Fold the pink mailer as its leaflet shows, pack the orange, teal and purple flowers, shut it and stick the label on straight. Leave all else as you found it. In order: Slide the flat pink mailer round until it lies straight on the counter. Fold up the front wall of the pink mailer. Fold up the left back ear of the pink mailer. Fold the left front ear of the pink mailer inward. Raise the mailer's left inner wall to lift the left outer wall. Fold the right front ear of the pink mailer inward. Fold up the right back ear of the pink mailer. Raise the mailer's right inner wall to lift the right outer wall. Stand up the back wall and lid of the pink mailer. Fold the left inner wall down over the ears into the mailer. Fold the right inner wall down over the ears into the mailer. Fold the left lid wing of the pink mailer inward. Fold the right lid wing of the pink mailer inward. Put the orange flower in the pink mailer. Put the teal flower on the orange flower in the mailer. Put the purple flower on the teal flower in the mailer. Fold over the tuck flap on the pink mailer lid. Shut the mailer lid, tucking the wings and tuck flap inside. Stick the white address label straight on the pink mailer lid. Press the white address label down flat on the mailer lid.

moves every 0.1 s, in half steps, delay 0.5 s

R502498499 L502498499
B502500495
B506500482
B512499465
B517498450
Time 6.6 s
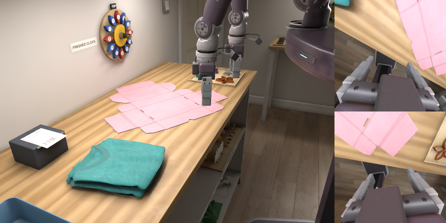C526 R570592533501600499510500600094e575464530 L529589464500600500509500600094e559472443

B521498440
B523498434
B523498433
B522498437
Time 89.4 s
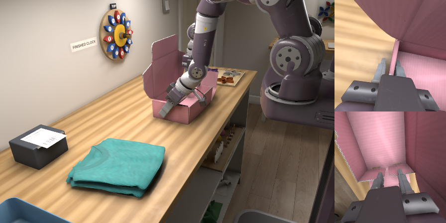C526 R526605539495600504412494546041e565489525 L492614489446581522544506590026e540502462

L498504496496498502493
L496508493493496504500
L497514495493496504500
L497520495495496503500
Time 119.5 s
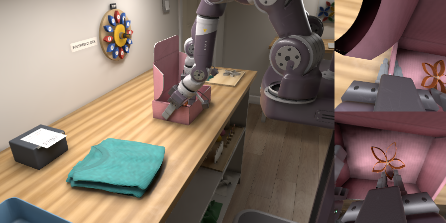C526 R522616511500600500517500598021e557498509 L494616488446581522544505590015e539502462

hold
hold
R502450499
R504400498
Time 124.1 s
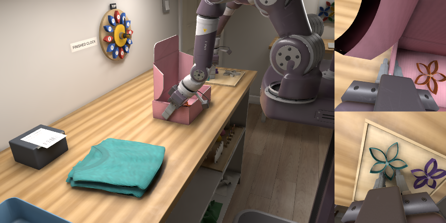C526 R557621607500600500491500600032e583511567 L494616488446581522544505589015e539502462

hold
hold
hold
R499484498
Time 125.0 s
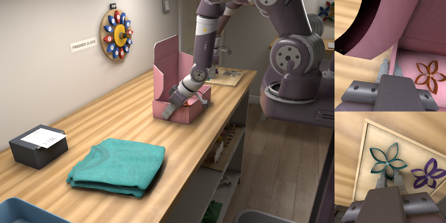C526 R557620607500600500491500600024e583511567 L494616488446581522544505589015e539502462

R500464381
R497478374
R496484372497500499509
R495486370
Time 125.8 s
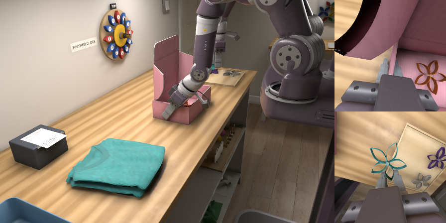C526 R559597578500600502491498600023e587485547 L494616488446581522544505589015e539502462

R457498379496500500509
R446502384
R429506395
R415508406 L499504498
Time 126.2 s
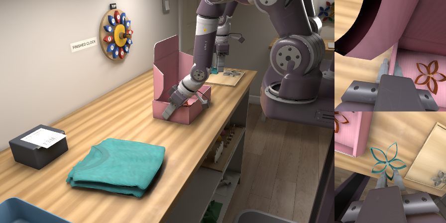C526 R557594551500600502492498600022e587477532 L494616488446581522544505590015e539502462

R400512427
R398512449
R432508472499500503509
hold
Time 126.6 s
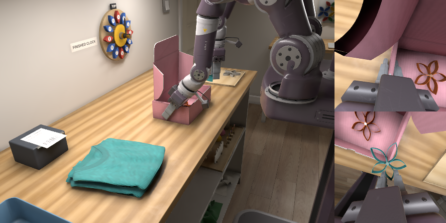C526 R547594527501600501492499600022e582476518 L494616488446581522544505590015e539502462

hold
R502500499
hold
hold
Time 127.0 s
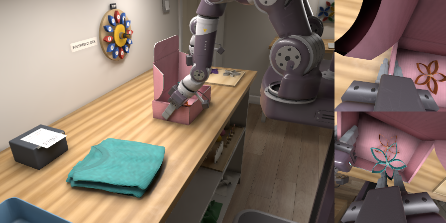C526 R526596513501600500492500600022e571484510 L494616488446581522544505590015e539502462

hold
R502500499500500500509
hold
hold
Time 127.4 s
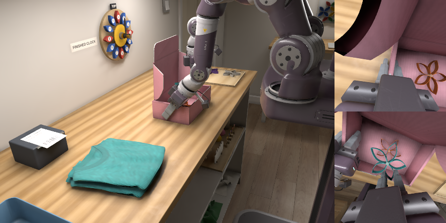C526 R525597513500600500492500600022e569485509 L494616488446581522544505590015e539502462

R503500501
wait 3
R488536504500500500509
R479570508
R486578507
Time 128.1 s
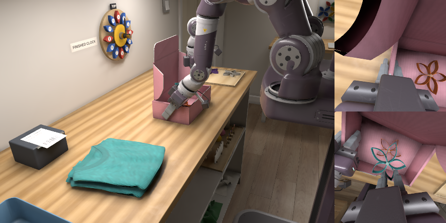C526 R525597513500600500492500600021e569485510 L494616488446581522544505590015e539502462

R495566503
R500554500
R502540499501500502515
R502520499
R502506499
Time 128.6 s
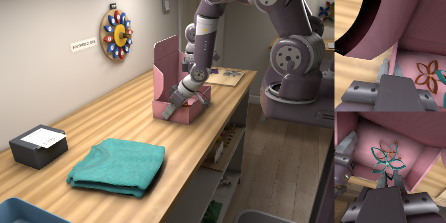C526 R523605514501600500492500600021e564491510 L494616488446581522544505590015e539502462

hold
hold
R500498500
hold
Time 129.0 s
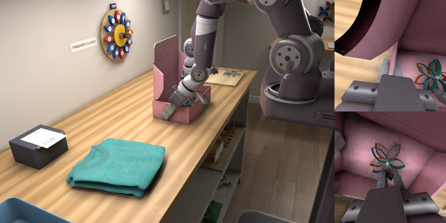C526 R522617514501600500492500600021e558499511 L494616488446581522544505590015e539502462

hold
hold
hold
R504448498
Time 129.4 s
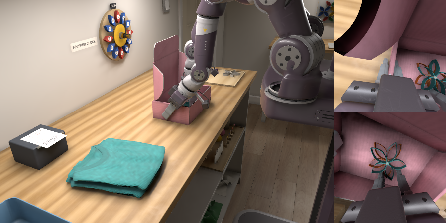C526 R523618514500600500492500600036e557500511 L494616488446581522544505590015e539502462

R506396499
R515382508
R526396525
R546430555
R564470582499502498500
R572496594500514500500
R576504596502526504500
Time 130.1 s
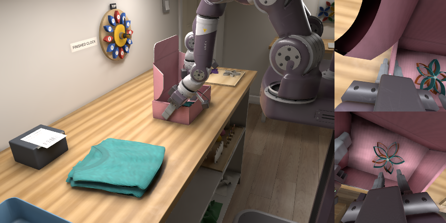C526 R523607514500600501492499600036e563492511 L494616488446581522544505590015e539502462

R576506598504530504500
R572506598504530503500
R558510605504530503500
R539514613504532503500e512512563
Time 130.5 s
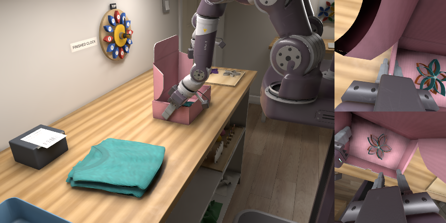C526 R532592525499600500493500600036e576480516 L494616488446581522544505590015e539502462

R523518616504532504500
R514520621504532504500
R511520620504530504500
R509520621504530504500
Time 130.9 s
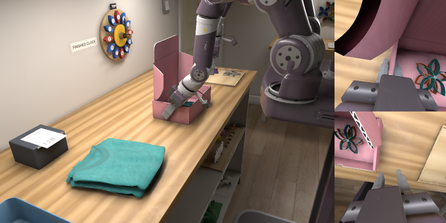C526 R547593546496600501513500599036e584478527 L494616488446581522544505590015e539502462

R509520621504532504500
R509520621504532504500
R509518619503532505500
R509518610503530505500
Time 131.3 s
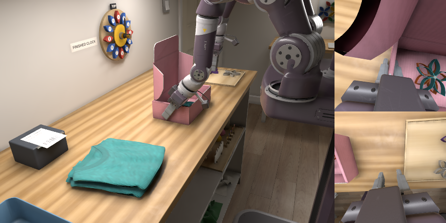C526 R553597571493600503536500593036e586482541 L494616488446581522544505589015e539502462

R507512571504518504500
R504502525
hold
hold
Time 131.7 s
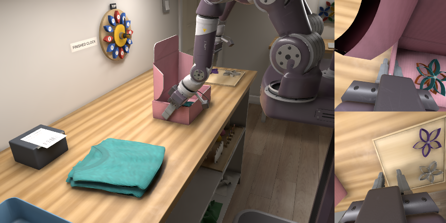C526 R555602597491599506556500583036e587492556 L494616488446581522544505589015e539502462

hold
hold
R498498496
hold
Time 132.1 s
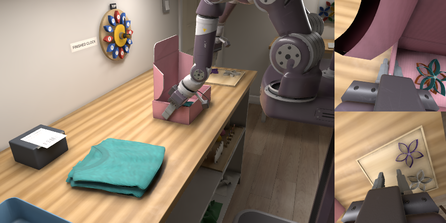C526 R556605613489599508567501574036e588500564 L494616488446581522544505589015e539502462

R498496496
hold
hold
hold
R524506526
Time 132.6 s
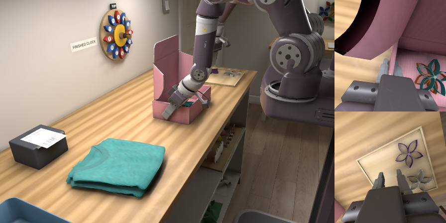C526 R556605613489599509567500574036e588500563 L494616488446581522544505589015e539502462

R547514553
R553524561
R547530553
R531540534
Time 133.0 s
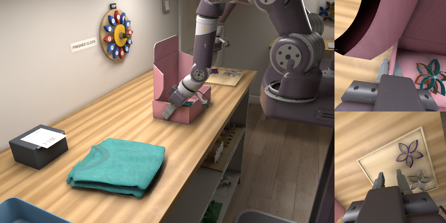C526 R555604612489599509567500574036e588500563 L494616488446581522544505589015e539502462

R513548513
R505546502
R502532499502500499500
R501516497
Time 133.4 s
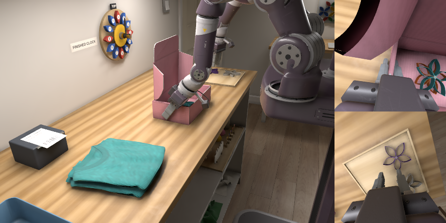C526 R564609623489599509567501574036e592505569 L494616488446581522544505589015e539502462

hold
hold
R499498498500500500497
R499498498500500500496
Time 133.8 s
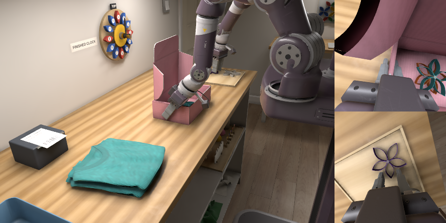C526 R567618626489599509567501574036e594513574 L494616488446581522544505589015e539502462

hold
R501498497500500500497
hold
R499498498502500499497
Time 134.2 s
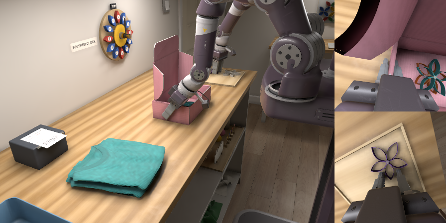C526 R567620626490599509567500574035e593515574 L494616488446581522544505589015e539502462

hold
R501496497500500500497
hold
R499498498500500500497
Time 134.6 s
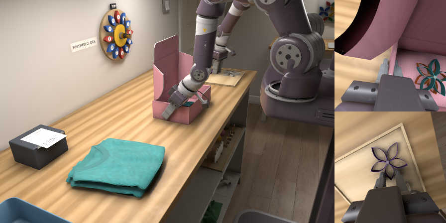C526 R567620626490599509567500574029e593515574 L494616488446581522544505589015e539502462

R499498498
hold
R501498497500500500496
R501498497500500500509
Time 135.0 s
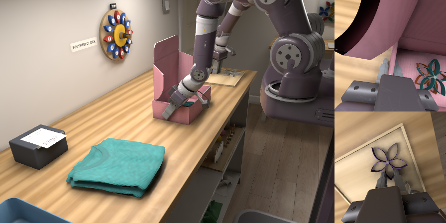C526 R567620626490599509567500574024e593515574 L494616488446581522544505589015e539502462

R501498497500500500509
R499498498500500500509
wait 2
R501496497
hold
R501498497500500500509
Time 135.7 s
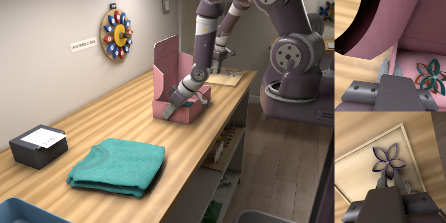C526 R567620626490599509567500575022e593515574 L494616488446581522544505589015e539502462

hold
hold
hold
hold
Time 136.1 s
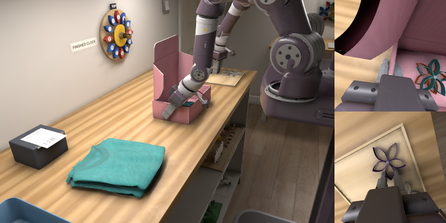C526 R567620626490599509567500575022e593515574 L494616488446581522544505589015e539502462

R501496497501500502509
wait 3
R501484497
R503466496
R508430489499500498509
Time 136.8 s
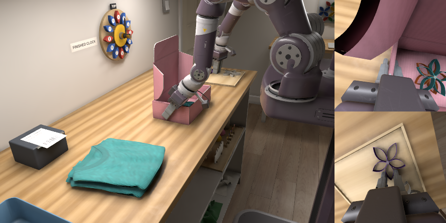C526 R567620626489599509567500574021e593515574 L494616488446581522544505589015e539502462

R512404474
R505414439500498500500
R494442404500494500500
R487468386499486498500
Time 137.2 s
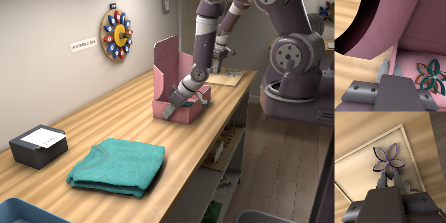C526 R567618626489599509567500575021e594514574 L494616488446581522544505589015e539502462

R483482381497480499500
R482488379497478499500
R482490379497478499509
R482490377497478499500
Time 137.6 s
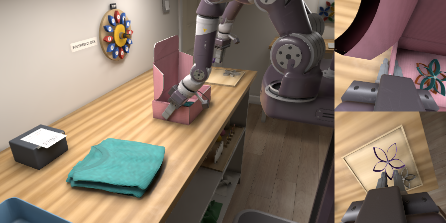C526 R568601617489599510566500575021e596499566 L494616488446581522544505590015e538502462

R482488377498478501500
R482488379498478501500
R481490378497476499500
R476490378497476499500
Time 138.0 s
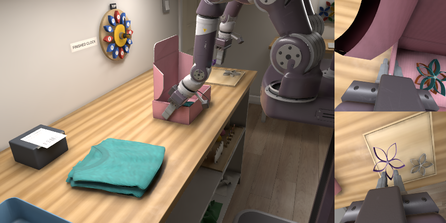C526 R565597592489599509555499584021e595486553 L494616488446581522544505590015e538502462

R473492379498478501500
R466494380498478501500
R459496384496478500509
R449500387496476500500
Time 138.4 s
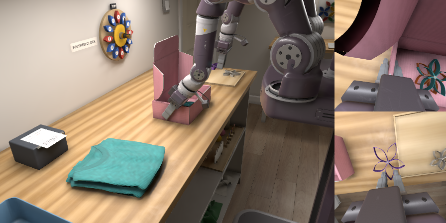C526 R561595567487599507540499592021e593479539 L494616488446581522544505590015e539502463

R440502391498476501500
R430504401498478501500
R416506410496480502500
R403510428496488502500
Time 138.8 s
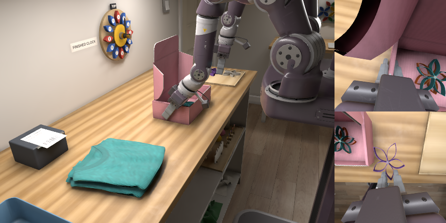C526 R555594542487599505525498597021e591475525 L494616488446581522544505590015e538502463

R401512447
R435508470
R478500488
R498498496
